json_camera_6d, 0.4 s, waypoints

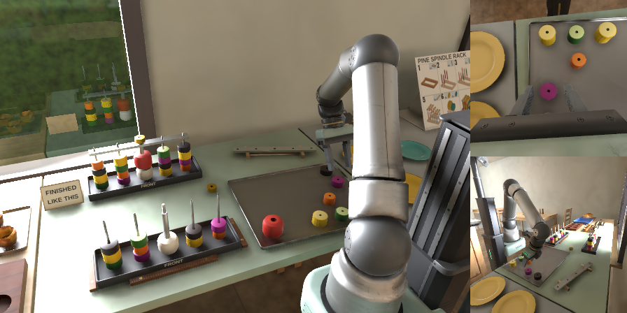R 329 27 1154, 17 98 7, -93 19 -31, 53. Base. Camera 718, 1 -85 -53
{"arm": {"position": [0.329, 0.027, 1.154], "rotation": [0.317, 0.010, -0.948, -0.932, 0.186, -0.310], "gripper": 0.053}, "base": [0.000, 0.000, 0.000]}

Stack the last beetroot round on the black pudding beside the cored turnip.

{"arm": {"position": [0.331, 0.074, 1.184], "rotation": [0.317, 0.013, -0.948, -0.932, 0.190, -0.309], "gripper": 0.053}, "base": [0.000, 0.000, 0.000]}
